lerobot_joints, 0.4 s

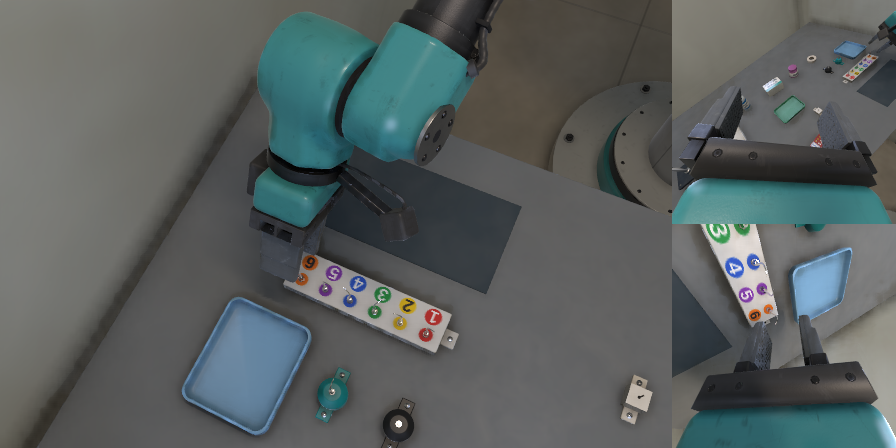R joints -13 74 45 -13 36 76, 911 -41 68, 44 27 -86, 73 45 52, 36. L joints 4 12 138 -3 -45 135, 560 336 293, 97 -7 -25, -17 -89 -42, 94. Camera 968 187 656, -17 -35 -92, -83 55 -6
{"right_j1.pos": -12.7, "right_j2.pos": 74.0, "right_j3.pos": 45.1, "right_j4.pos": -13.5, "right_j5.pos": 36.4, "right_j6.pos": 75.5, "right_grip.pos": 39, "left_j1.pos": 3.6, "left_j2.pos": 12.0, "left_j3.pos": 137.6, "left_j4.pos": -3.2, "left_j5.pos": -45.0, "left_j6.pos": 135.1, "left_grip.pos": 100}

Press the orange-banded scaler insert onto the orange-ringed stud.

{"right_j1.pos": -12.7, "right_j2.pos": 60.8, "right_j3.pos": 65.5, "right_j4.pos": -16.6, "right_j5.pos": 29.2, "right_j6.pos": 79.1, "right_grip.pos": 95, "left_j1.pos": 3.6, "left_j2.pos": 12.0, "left_j3.pos": 137.7, "left_j4.pos": -3.2, "left_j5.pos": -45.0, "left_j6.pos": 135.1, "left_grip.pos": 100}
